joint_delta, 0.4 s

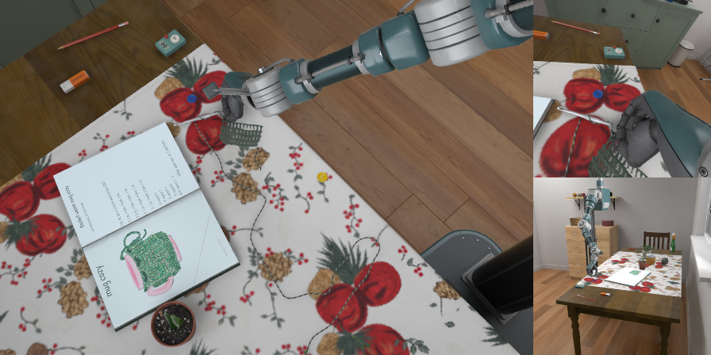R joints -3 36 7 45 -2 -39 119, 309 -652 749, 37 -8 -93, -40 -91 -9, 0, tips 18 37 106, 20 52 108, 6 44 64, -10 42 57, -22 41 52. Torso joints 897. Camera 521 -145 1669, -19 -33 -92, -81 58 -4

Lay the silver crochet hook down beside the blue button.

R468506512552513473498507t500494501i499510500m500499510r500498507l500498507
